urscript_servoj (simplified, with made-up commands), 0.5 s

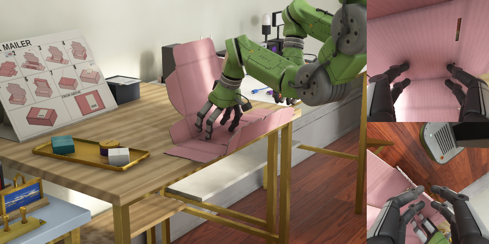R joints 0 -26 58 78 83 -148 -76, 405 -107 872, -7 36 -93, -81 53 26, 11, tips 19 -14 147, 18 13 146, -18 14 146, -18 -14 147. L joints -18 -10 36 75 26 -96 -51, 535 60 805, 36 -6 -93, 16 99 -1, 75, tips 19 46 147, 18 -45 146, -18 -46 147, -18 46 147. Torso joints 724. Base. Camera -415 1338 1316, 61 -73 -29, -77 -64 -3
right: servoj([-0.0012, -0.4521, 1.0129, 1.3564, 1.4458, -2.5792, -1.3318])
right: rq_move(232)
right: set_thumb([0.019, -0.014, 0.147])
right: set_index([0.018, 0.013, 0.146])
right: set_middle([-0.018, 0.014, 0.146])
right: set_ring([-0.018, -0.014, 0.147])
left: servoj([-0.3204, -0.1669, 0.6340, 1.3083, 0.4554, -1.6828, -0.8971])
left: rq_move(103)
left: set_thumb([0.019, 0.046, 0.147])
left: set_index([0.018, -0.045, 0.146])
left: set_middle([-0.018, -0.046, 0.147])
left: set_ring([-0.018, 0.046, 0.147])
set_torso([0.724])
set_base([0.000, 0.000, 0.0000])

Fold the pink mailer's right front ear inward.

right: servoj([0.1882, -0.4839, 1.1890, 1.0570, 1.6872, -2.6779, -1.0989])
right: rq_move(231)
right: set_thumb([0.019, -0.015, 0.147])
right: set_index([0.018, 0.014, 0.146])
right: set_middle([-0.018, 0.014, 0.147])
right: set_ring([-0.018, -0.015, 0.146])
left: servoj([-0.3273, -0.1588, 0.5975, 1.2870, 0.4156, -1.6257, -0.9098])
left: rq_move(69)
left: set_thumb([0.019, 0.049, 0.147])
left: set_index([0.018, -0.059, 0.147])
set_torso([0.722])
